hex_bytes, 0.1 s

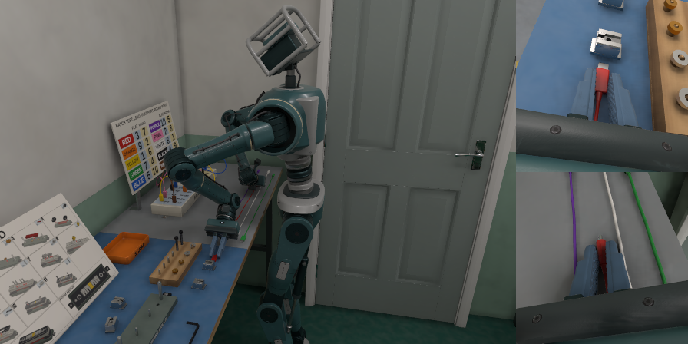R -8 696 1667, 18 53 83, 98 1 -21, 11. L -144 696 1060, -20 54 -82, -97 0 23, 15. Base. Camera 711, 0 36 93, 100 0 0

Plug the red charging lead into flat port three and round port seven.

800800800800800800FFF800800800800800800FFF800800800
